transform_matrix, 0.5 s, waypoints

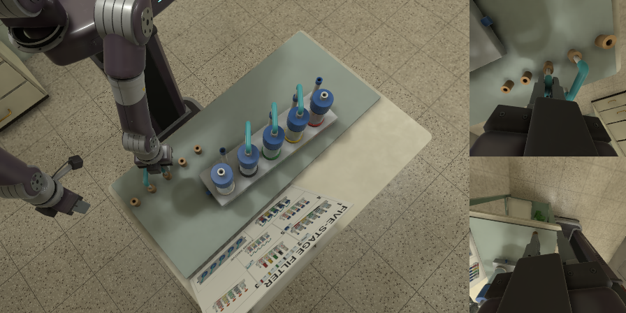R 302 -414 1032, 0 0 -100, -93 -36 0, 36. L 330 -188 921, 0 0 -100, -61 -79 0, 16. Base. Camera 716 -197 1854, -27 19 -95, 67 74 -4
right matrix: 0.360 -0.933 0.004 0.302 -0.933 -0.360 -0.003 -0.414 0.004 -0.003 -1.000 1.032; gripper: 0.036
left matrix: 0.791 -0.612 -0.002 0.330 -0.612 -0.791 0.004 -0.188 -0.004 -0.002 -1.000 0.921; gripper: 0.016
base: 0.000 0.000 0.000

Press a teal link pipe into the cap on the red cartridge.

right matrix: 0.360 -0.933 0.004 0.302 -0.933 -0.360 -0.002 -0.414 0.004 -0.003 -1.000 1.032
left matrix: 0.791 -0.612 -0.002 0.329 -0.612 -0.791 0.003 -0.188 -0.004 -0.002 -1.000 0.934; gripper: 0.000
